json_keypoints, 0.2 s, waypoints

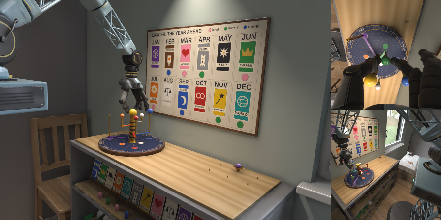R 792 160 1074, 0 0 -100, 99 -11 0, 24, tips 0 -25 175, 30 96 176, 0 23 178, -30 95 176. Camera -181 -782 1301, 80 58 -16, 59 -80 5
{"arm": {"points": [791.4, 159.1, 1193.9, 770.0, 162.0, 1073.8, 813.9, 157.1, 1074.0], "thumb": [0.0, -24.8, 175.5], "index": [30.3, 95.5, 175.9], "middle": [0.0, 22.7, 177.5], "ring": [-30.3, 95.0, 176.1]}}

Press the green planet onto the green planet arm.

{"arm": {"points": [791.5, 158.4, 1205.4, 767.1, 161.7, 1085.3, 816.7, 156.1, 1085.5], "thumb": [0.0, -28.2, 175.0], "index": [30.3, 95.9, 176.1], "middle": [0.0, 26.1, 177.0], "ring": [-30.3, 94.9, 176.2]}}
